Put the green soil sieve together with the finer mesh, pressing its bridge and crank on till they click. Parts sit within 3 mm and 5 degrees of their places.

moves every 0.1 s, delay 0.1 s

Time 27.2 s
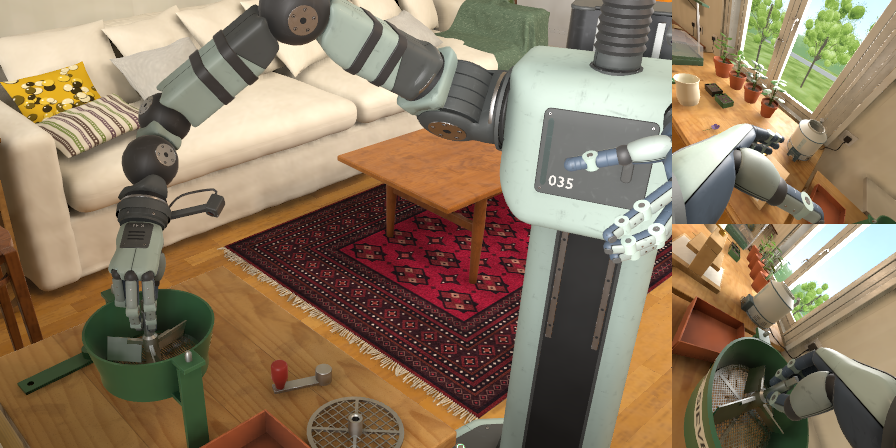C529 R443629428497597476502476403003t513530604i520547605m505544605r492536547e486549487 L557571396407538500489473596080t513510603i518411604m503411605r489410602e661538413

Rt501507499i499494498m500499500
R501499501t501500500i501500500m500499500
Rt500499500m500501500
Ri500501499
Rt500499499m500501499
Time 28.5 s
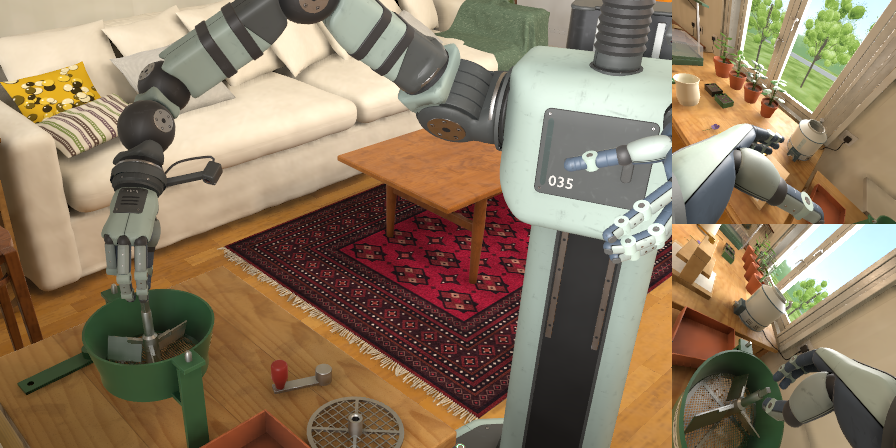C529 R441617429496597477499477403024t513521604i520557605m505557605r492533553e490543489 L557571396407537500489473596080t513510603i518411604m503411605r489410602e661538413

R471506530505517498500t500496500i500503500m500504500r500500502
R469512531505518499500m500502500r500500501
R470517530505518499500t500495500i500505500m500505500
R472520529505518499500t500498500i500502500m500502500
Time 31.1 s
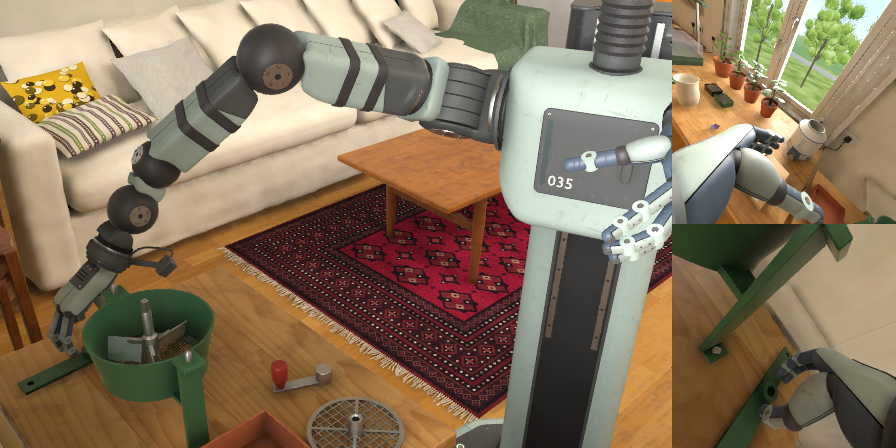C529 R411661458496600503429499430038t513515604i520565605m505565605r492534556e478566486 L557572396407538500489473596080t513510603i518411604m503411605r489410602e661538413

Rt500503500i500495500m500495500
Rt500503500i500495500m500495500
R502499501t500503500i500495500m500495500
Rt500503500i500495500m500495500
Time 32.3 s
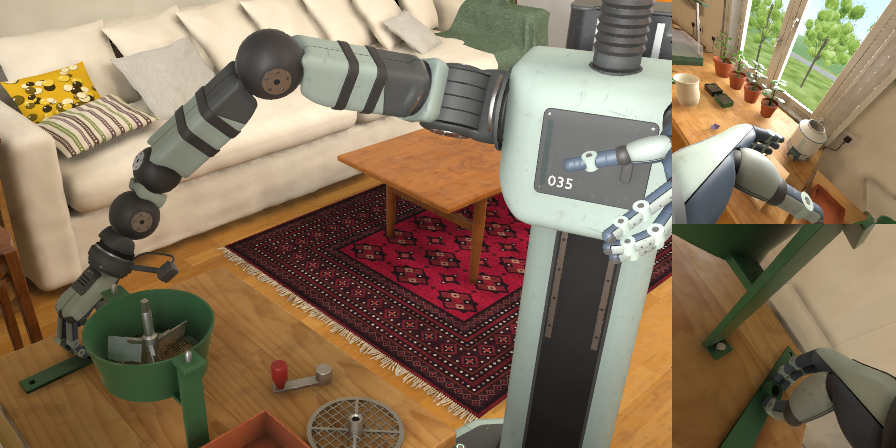C529 R411663458495600503429499430018t513522604i520553605m505552605r492534553e478567486 L557571396407538500489473596080t513510603i518411604m503411605r489410602e661538413

Rr500500498
R501497500r500500498
R501490500500498501500r500500498
R502480500500496501500
R502472500500491500500t501510497r500500498
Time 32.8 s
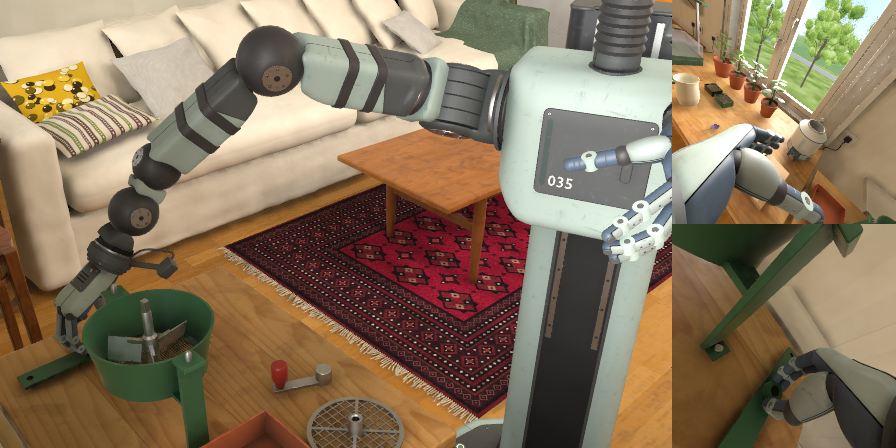C529 R411660458495600503430498428018t513522604i520553606m506552605r492534551e478566486 L557572396407538500489473596080t513510603i518411604m503411605r489410602e661538413

R502467500500485500500
R503465500500482500500t501512497i499494498r500500498
R504464498500482500500t501514497i499493498m499495498r500501498
R505465497500482500500t501514496m499494498
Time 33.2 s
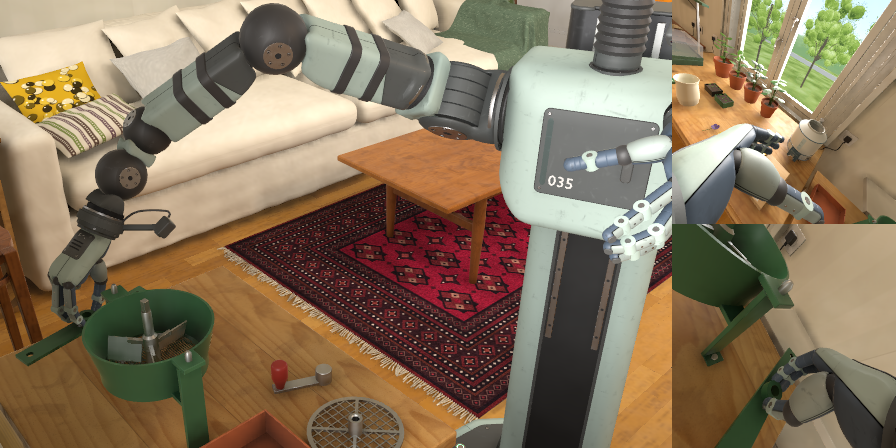C529 R411646458494600502448499415018t513522604i520553606m506552605r492534549e479560490 L557571396407538500489473596080t513510603i518411604m503411605r489410602e661538413

R506464496500482500500
R507464495500482500500i499492497r500501499
R508465494500482500500
R510466493500482499500
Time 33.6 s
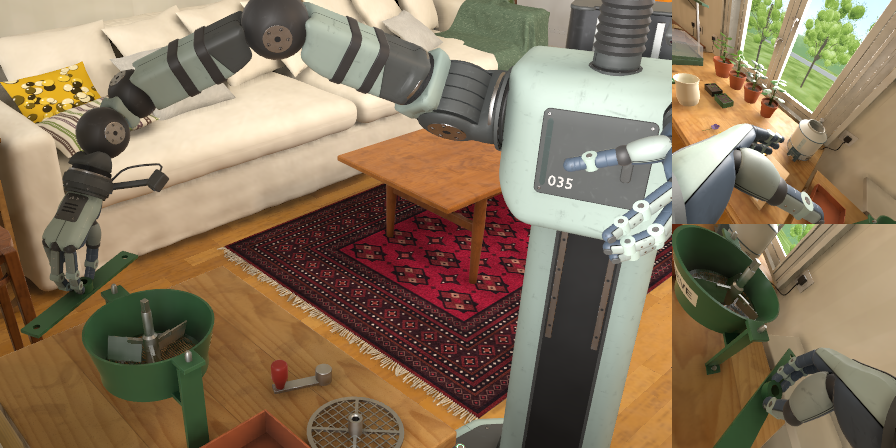C529 R413633456494600501470499405017t513523604i520553606m505552605r492535548e479556495 L557571396407538500489473596080t513510603i518411604m503411605r489410602e661538413

R512467491500482499500
R514468488500482500500
R516470487500482500500
R518472485500482500500
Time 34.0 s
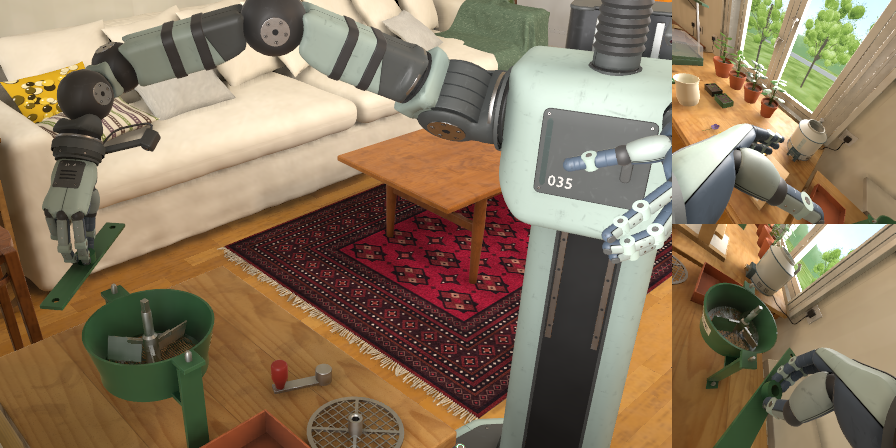C529 R417619452495600500497499400017t513523604i520553605m505552605r492536547e478556499 L557571396407538500489473596080t513510603i518411604m503411605r489410602e661538413

R520475484499482500500
R522479481499482500500
R524484480500483500500
R526488478500482500500
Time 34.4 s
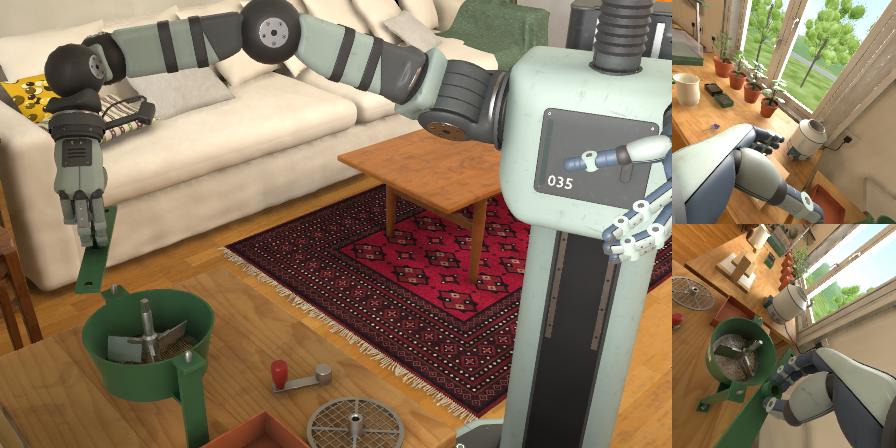C529 R426608443495600498527499404017t513523604i520553605m505552605r492536547e477559500 L557571396407538500489473596080t513510603i518411604m503411605r489410602e661538413

R527493477500482500500
R526499478500483500500
R525503479500484499500
R521507483500485499500
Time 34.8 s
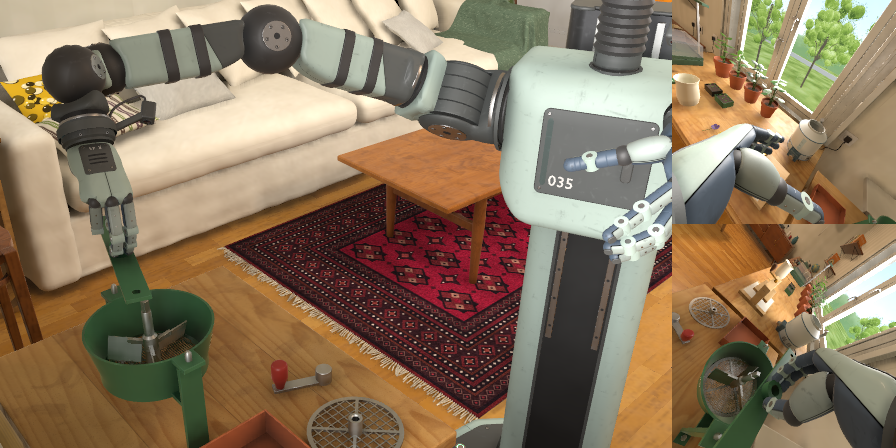C529 R437607433496600497552499414017t513523604i520553605m505552605r492536547e477561496 L557572396407538500489473596080t513510603i518411604m503411605r489410602e661538413

R516509487500488500500
R512510492499491500500
R508510496499494500500
R504509499500497500500
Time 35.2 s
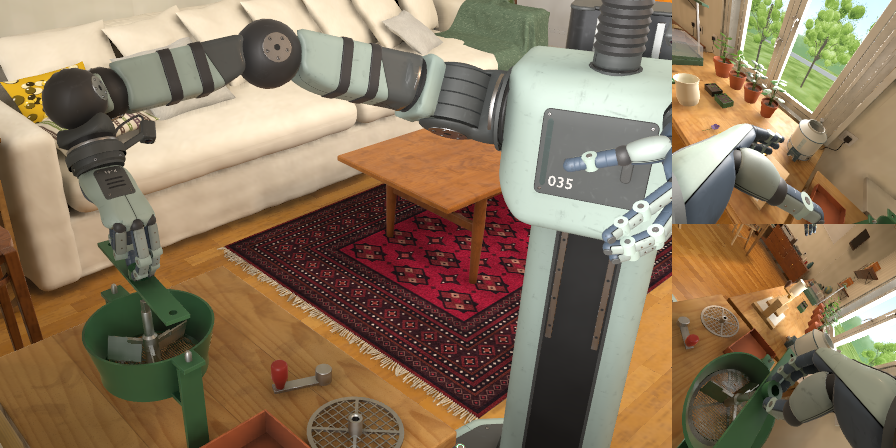C529 R443611428497600496565499424017t513523604i520553605m505552605r492536547e476565491 L557572396407538500489473596080t513510603i518411604m503411605r489410602e661538413

R502506500
hold
hold
hold
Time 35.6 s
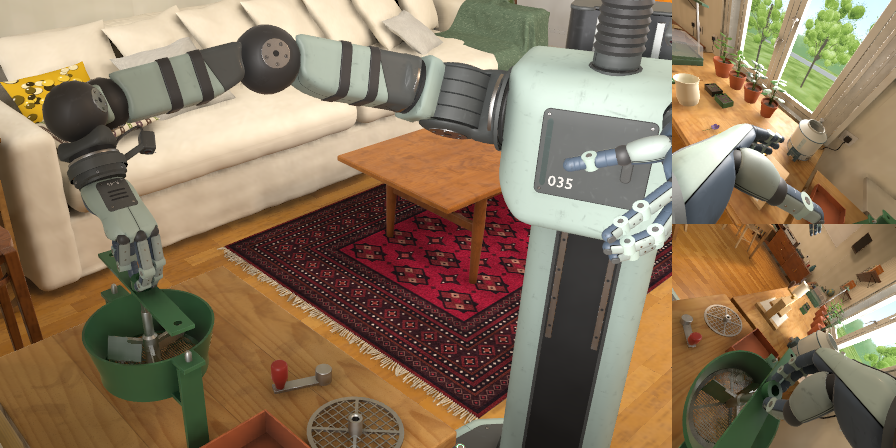C529 R443614427498600496567499425017t513523604i520553605m505552605r492536547e476567491 L557571396407538500489473596080t513510603i518411604m503411605r489410602e661538413

hold
R502499501
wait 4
R503499501
hold
hold
hold
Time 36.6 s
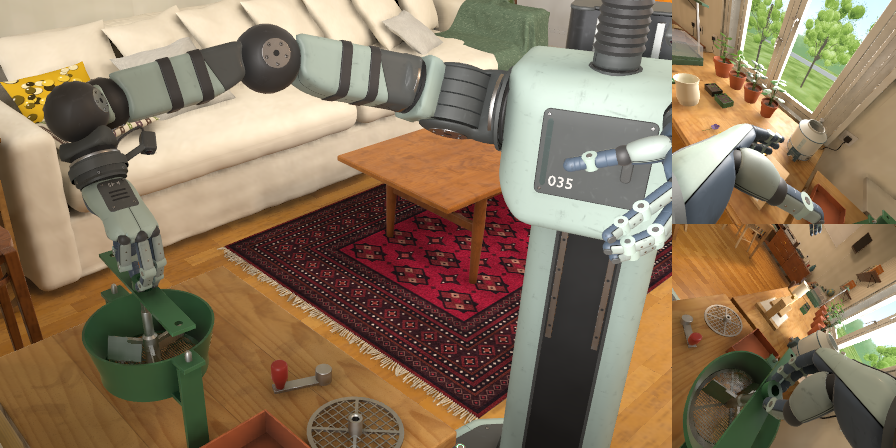C529 R443614427498600496567499425017t513523604i520553605m505552605r492536547e476566491 L557571396407538500489473596080t513510603i518411604m503411605r489410602e661538413

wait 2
Re502494501
R502500500500498500500
R502501499501495499500
R501503500501495499500
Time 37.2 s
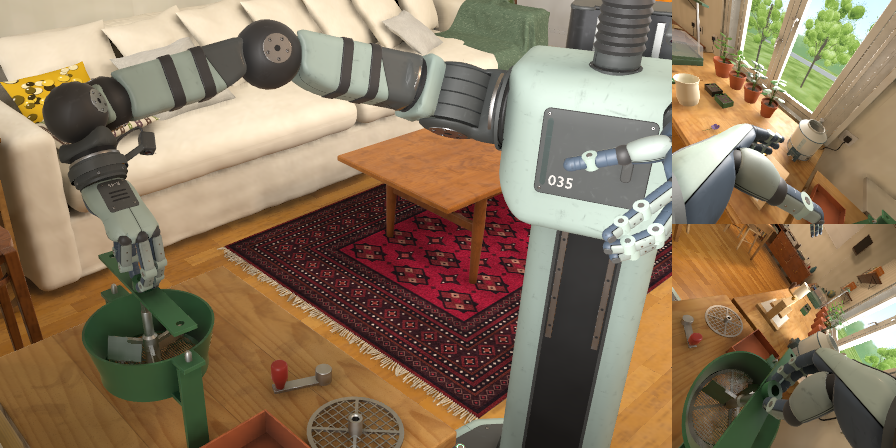C529 R443614427498600496568499427017t513523604i520553605m505552605r492536547e476565491 L557571396407538500489473596080t513510603i518411604m503411605r489410602e661538413

R501504500501497499500
R502504500500498499500
R502503501500499500500
R502504501t500513497r500501500
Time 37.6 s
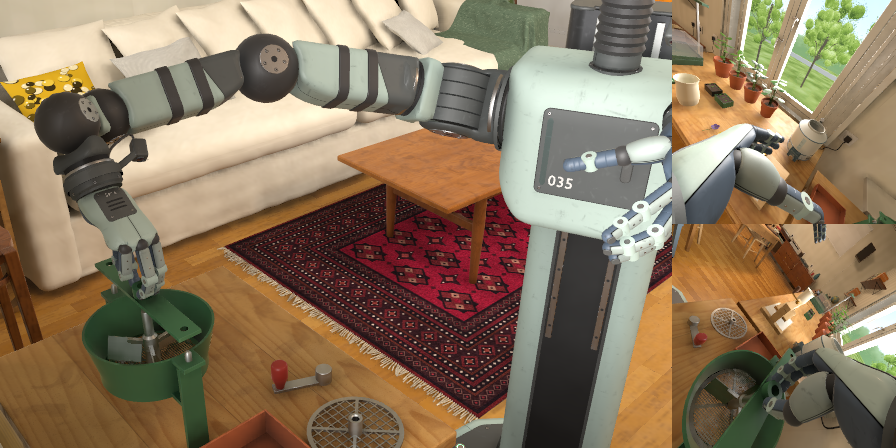C529 R443617427500600497572498430017t513523604i520553605m505552605r492536547e476569490 L557572396407538500489473596080t513510603i518411604m503411605r489410602e661538413

R502504501
R502504500
R502504501
R502504501
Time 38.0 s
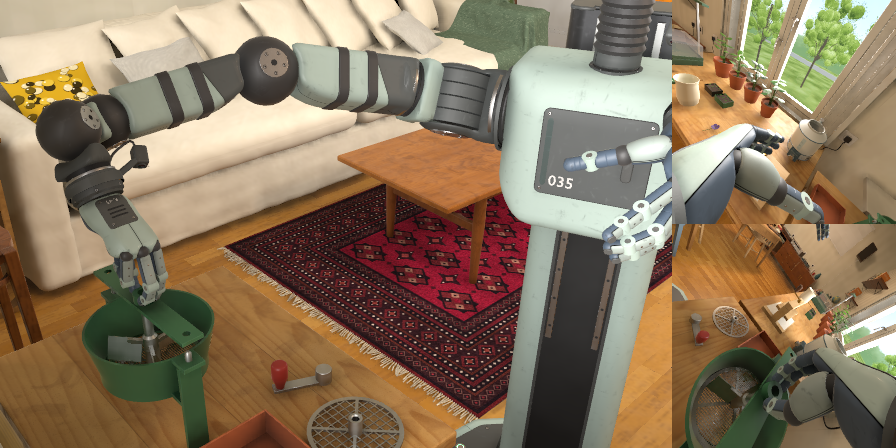C529 R443619427500600497572498430017t512522604i520552605m505552605r492537547e475570489 L557571396407538500489473596080t513510603i518411604m503411605r489410602e661538413

R502504501
R502504501
R502504501
R503504500
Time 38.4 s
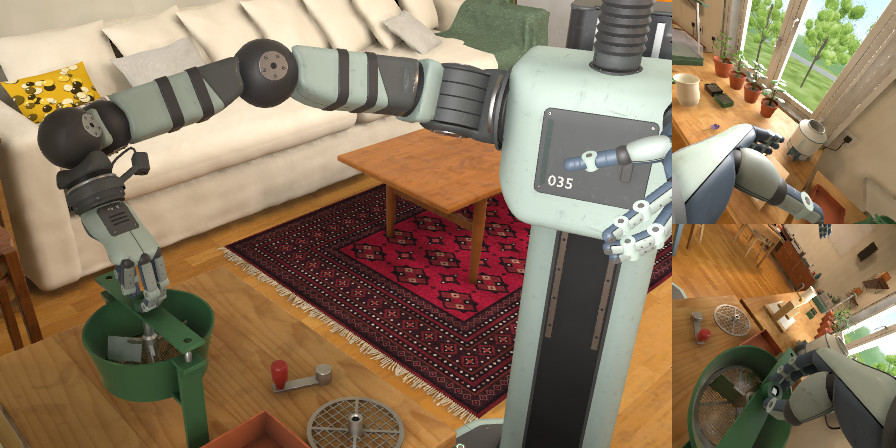C529 R443621427500600498572498430017t512522604i520552605m505552605r492537547e475571489 L557571396407538500489473596080t513510603i518411604m503411605r489410602e661538413

R503504500
R503504501
R503504501
R502506501
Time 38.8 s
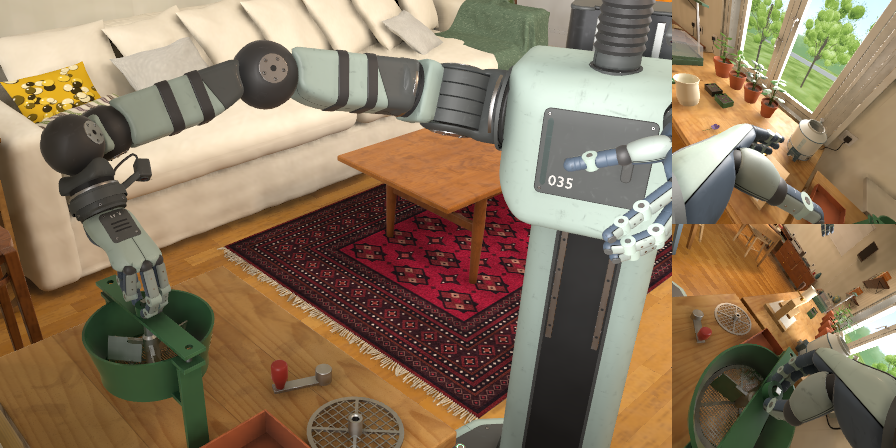C529 R444623427500600497572498430017t512522604i520552605m505551605r492537547e475571489 L557571396407538500489473596080t513510603i518411604m503411605r489410602e661538413

R501499501t502514496i498493498m500495498
R501498501
hold
hold
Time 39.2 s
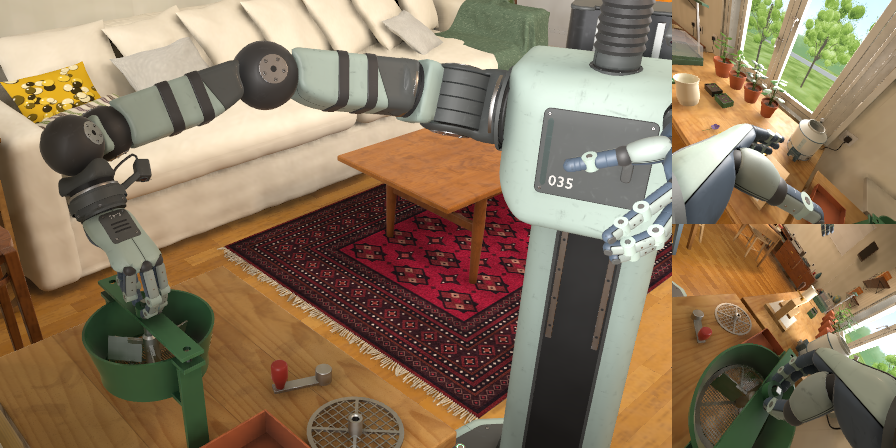C529 R443623427500600498572499430017t512523604i520553605m505551605r492537547e475572489 L557572396407538500489473596080t513510603i518411604m503411605r489410602e661538413

hold
hold
R502494501
R502491501
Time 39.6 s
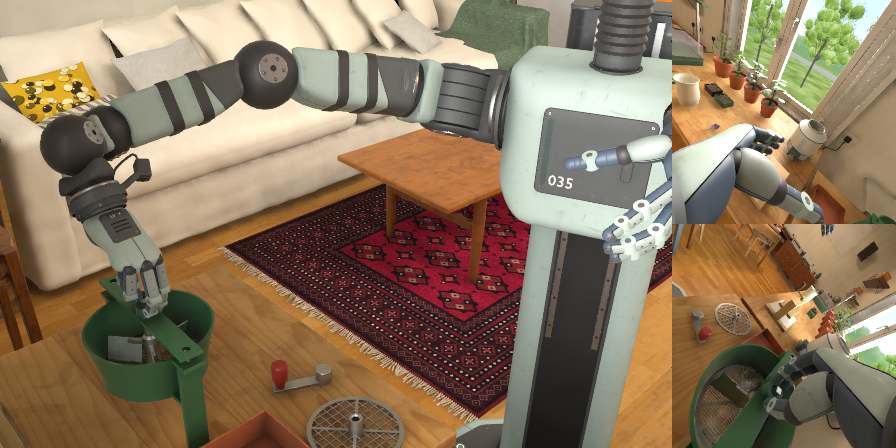C529 R443623427500600498572498430017t512523604i519553605m505551605r492537547e475571489 L557571396407538500489473596080t513510603i518411604m503411605r489410602e661538413

hold
hold
hold
hold
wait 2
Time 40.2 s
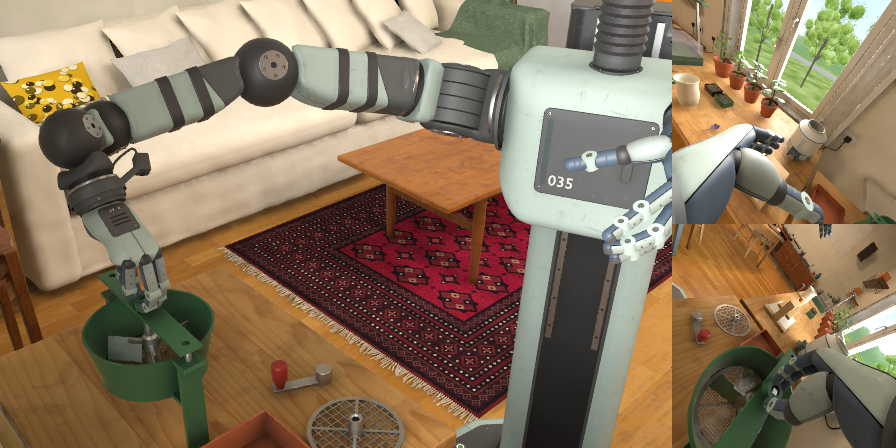C529 R443621427500600498572498430017t512523604i519553605m505551605r492537547e475571489 L557571396407538500489473596080t513510603i518411604m503411605r489410602e661538413

Re501494501
R502498500e502489503
Re502490503
R503497501
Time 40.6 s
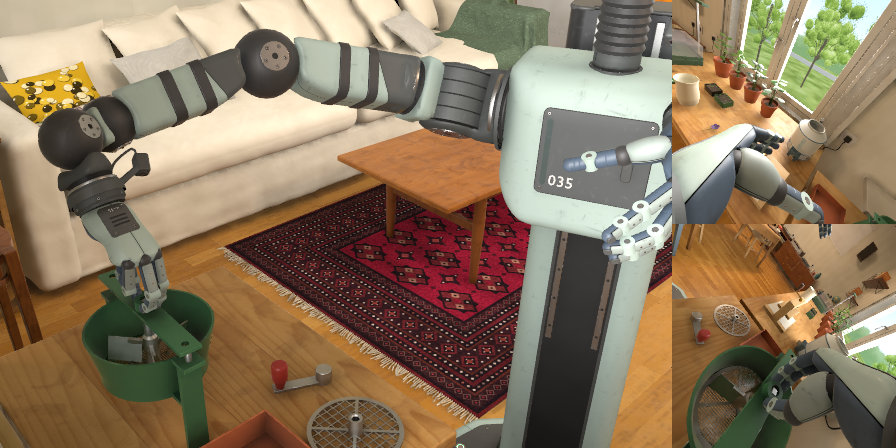C529 R443621427500600498572498430017t512523604i519553605m505551605r492537547e476568490 L557572396407538500489473596080t513510603i518411604m503411605r489410602e661538413

R502495501500500500500
R501494501
R501494501501500499500
R502493500501499499500
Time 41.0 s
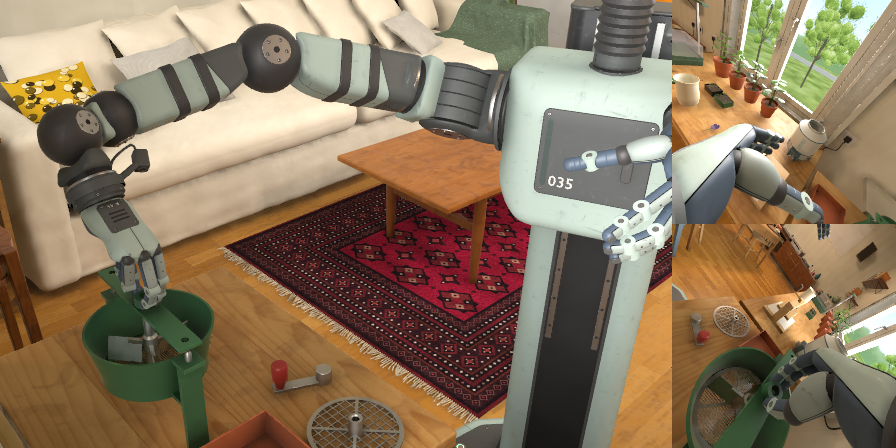C529 R443620427500600498572498430017t512523604i519553605m505551605r492537547e476566491 L557571396407538500489473596080t513510603i518411604m503411605r489410602e661538413

R502493501e500500498
R502493501500500499500e500499500
R502493501500500499500e500501499
R501495501e500504497
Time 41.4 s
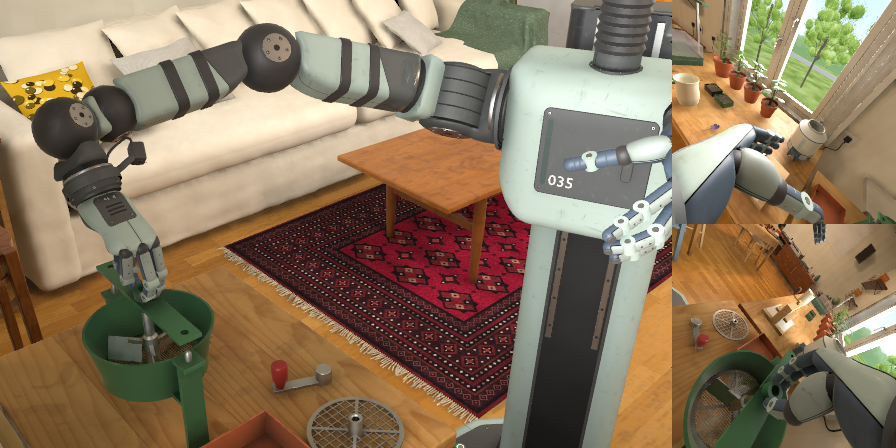C529 R443617427502600499572498431017t512523604i519553605m505551605r492537547e476566491 L557572396407538500489473596080t513510603i518411604m503411605r489410602e661538413

R501499501e500503497
R502503501e500503498
R502504501e500504498
R502504501e500505497
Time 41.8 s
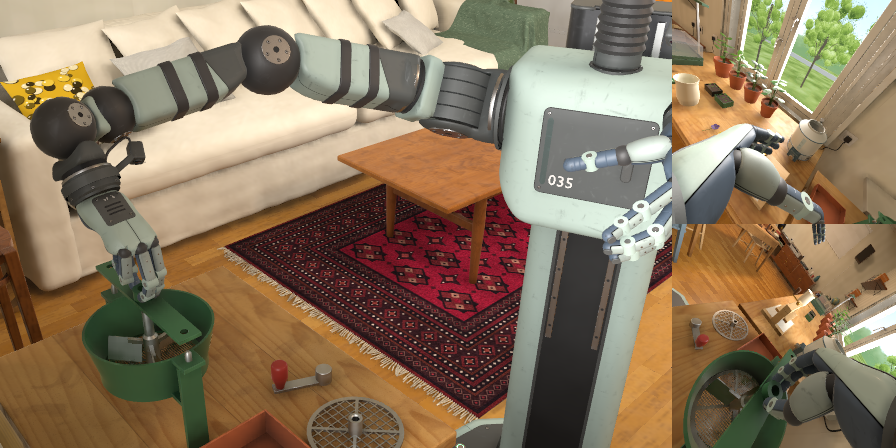C529 R443618427502600499572498431017t512523604i519553605m505551605r492537547e476567490 L557572396407538500489473596080t513510603i518411604m503411605r489410602e661538413

R502504501500499500500e500504497
R502504501e500503498
R502504500e500503498
R502504500
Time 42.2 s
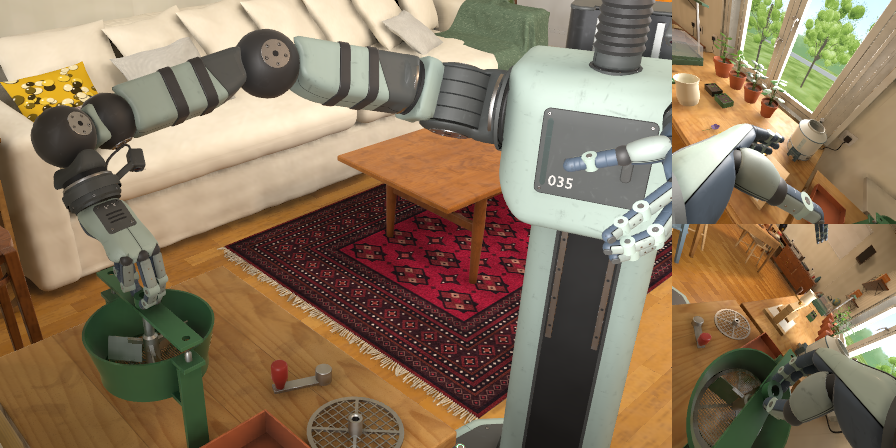C529 R443620427503600499573497431017t512523604i519553605m505551605r492537547e476568490 L557572396407538500489473596080t513510603i518411604m503411605r489410602e661538413

R502504500
R502504501
R503504501t500514496m500496499
R503504501
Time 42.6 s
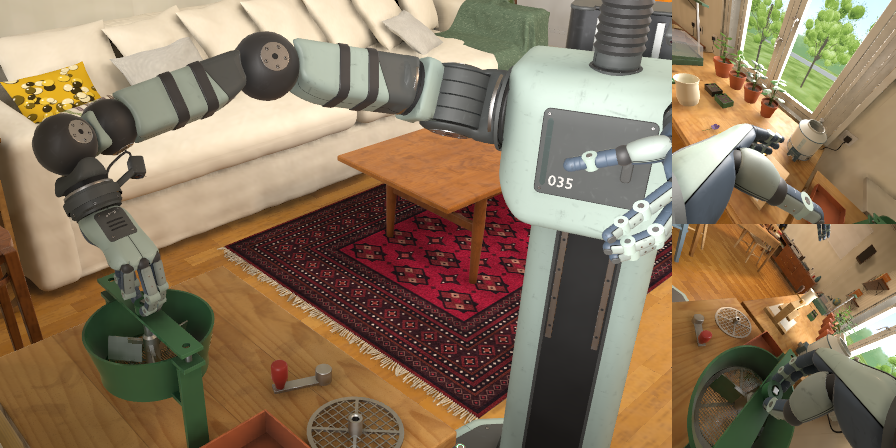C529 R443622427502600499573497431017t512523604i519553605m505551605r492537547e476569490 L557571396407538500489473596080t513510603i518411604m503411605r489410602e661538413

R502504500
R502505500
R502505501
R502504501
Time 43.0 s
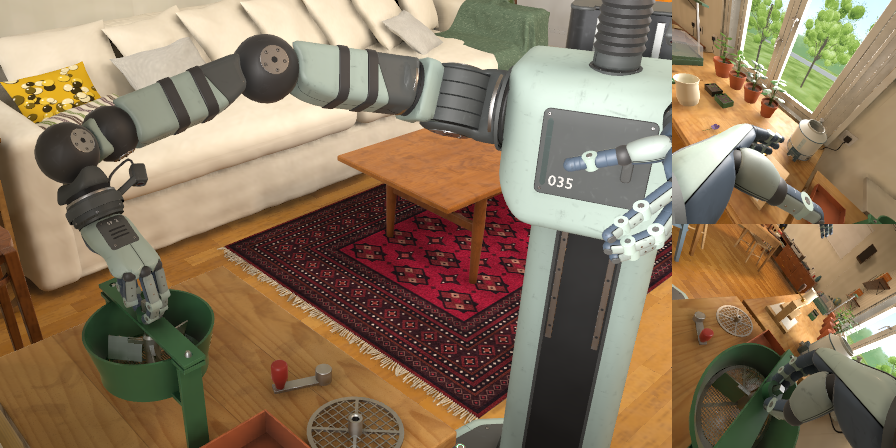C529 R444625426503600499573497431017t512523604i519553605m505552606r492537547e476569490 L557571396407538500489473596080t513510603i518411604m503411605r489410602e661538413

R502504501
R502504500
R502499501
R502498501
